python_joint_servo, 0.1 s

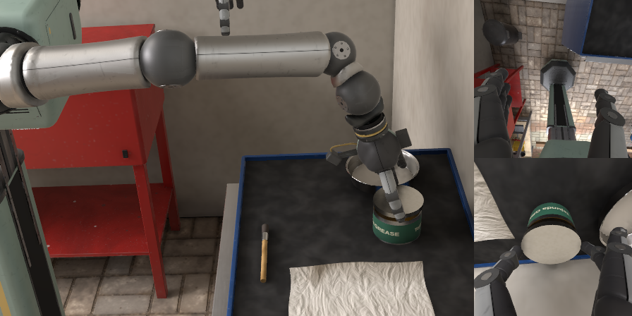R joints 103 16 -126 38 -60 26 32, 798 -280 83, 30 2 -95, 1 100 2, 89, tips 0 -57 145, 23 90 140, 0 51 147, -23 90 140. L joints 147 21 -120 104 -73 50 -104, 473 109 297, 0 0 -100, 0 -100 0, 126, tips 0 76 145, 23 -74 147, 0 -74 147, -23 -74 147. Torso joints 784. Camera 638 -1482 953, -9 84 -54, 100 6 -8
right.servo_j([1.796, 0.279, -2.202, 0.671, -1.047, 0.453, 0.553])
right.gripper.move(0.089)
right.move_thumb(0.000, -0.057, 0.145)
right.move_index(0.023, 0.090, 0.140)
right.move_middle(0.000, 0.051, 0.147)
right.move_ring(-0.023, 0.090, 0.140)
left.servo_j([2.571, 0.366, -2.090, 1.808, -1.272, 0.865, -1.815])
left.gripper.move(0.126)
left.move_thumb(0.000, 0.076, 0.145)
left.move_index(0.023, -0.074, 0.147)
left.move_middle(0.000, -0.074, 0.147)
left.move_ring(-0.023, -0.074, 0.147)
torso.move(0.784)

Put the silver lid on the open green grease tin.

right.servo_j([1.796, 0.248, -2.221, 0.680, -1.065, 0.411, 0.566])
right.gripper.move(0.074)
right.move_thumb(0.000, -0.050, 0.146)
right.move_index(0.023, 0.093, 0.137)
right.move_middle(0.000, 0.043, 0.147)
right.move_ring(-0.023, 0.093, 0.137)
left.servo_j([2.571, 0.367, -2.090, 1.808, -1.272, 0.864, -1.816])
